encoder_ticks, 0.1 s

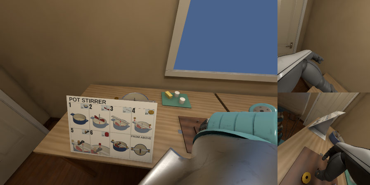R joints -39 10 82 119 91 -104 -71, 75 -481 73, 4 5 -100, 87 49 6, 24, tips 15 19 124, 15 74 125, 6 44 74. L joints 80 37 -20 103 71 -83 80, 531 160 523, 18 -88 -45, -98 -18 -3, 96, tips 15 12 123, 21 -106 124, 4 -106 125. Torso joints 358. Base. Head -40 40. Camera 116 -55 554, 59 -49 -64, -64 -76 0
1606,2166,2984,3401,3087,861,1243,24,15,19,124,15,74,125,6,44,74,2958,2469,1822,3219,2862,1107,2959,96,15,12,123,21,-106,124,4,-106,125,358,0,0,2048,1592,2504

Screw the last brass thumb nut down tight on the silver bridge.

1576,2155,3018,3402,3087,854,1220,25,15,19,125,15,74,125,7,44,74,2959,2469,1822,3219,2861,1107,2959,96,15,12,123,21,-106,124,4,-106,125,358,0,0,2048,1592,2504
